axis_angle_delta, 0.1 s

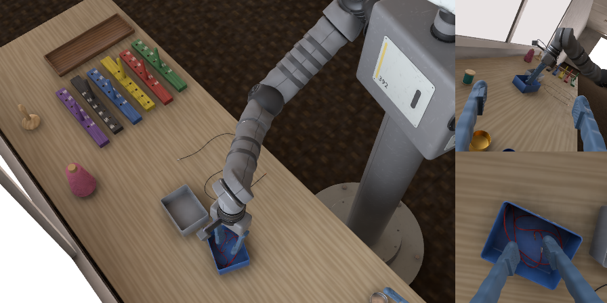R 605 39 849, 15 7 -99, 44 -90 0, 35. L 420 405 985, 56 -83 -7, -78 -55 29, 124. Camera 767 508 2149, -19 -48 -86, -89 46 -6

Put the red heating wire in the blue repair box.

right position: -0.6 -0.3 4.1; rotation: -0.43 0.90 -0.01 0.6; gripper: 4.3
left position: 0.0 0.0 0.0
